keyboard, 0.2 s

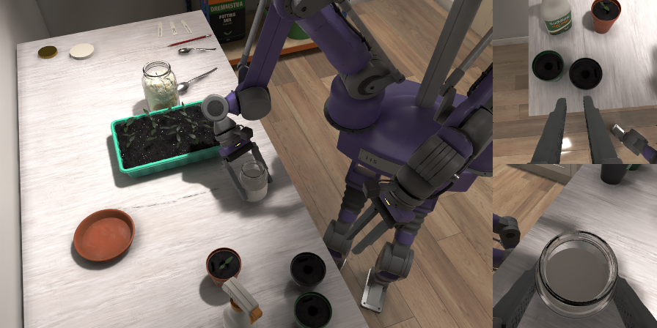R 26 942 707, 45 72 -53, -76 0 -65, 77. L 219 788 451, -44 88 -15, -33 0 95, 23. Camera 976, 0 77 64, 100 0 0

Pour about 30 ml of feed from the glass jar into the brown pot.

R> a2 r19 s3 x10
